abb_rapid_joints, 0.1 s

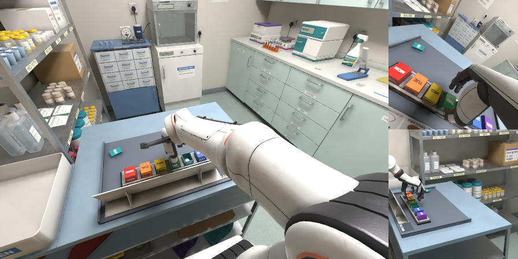R joints -5 -16 133 -18 30 7, 516 46 79, 0 -1 -100, 100 -3 0, 57, tips 21 27 176, 34 105 178, 9 105 177, -14 60 83, -31 58 75. Torso joints 395. Base. Camera 21 127 632, 72 -27 -64, -34 -94 0
MoveAbsJ [-5.3,-15.7,133.3,-18.1,30.1,7.1], vmax, fine, tool0;
g_MoveTo 57.1;
Set_thumb [21.0,26.6,176.3];
Set_index [34.2,105.4,177.8];
Set_middle [9.2,104.6,176.8];
Set_ring [-14.0,60.2,83.2];
Set_little [-31.5,58.0,74.6];
Set_torso [394.6];
Set_base [0.0,0.0,0.0];

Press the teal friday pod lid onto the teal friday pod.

MoveAbsJ [-10.9,-12.9,128.8,-31.4,35.9,25.1], vmax, fine, tool0;
g_MoveTo 57.7;
Set_thumb [21.1,26.5,176.3];
Set_index [33.2,105.4,177.8];
Set_middle [9.2,105.6,177.8];
Set_ring [-14.1,57.2,91.2];
Set_little [-30.5,56.0,82.6];
Set_base [-0.1,0.0,0.0];
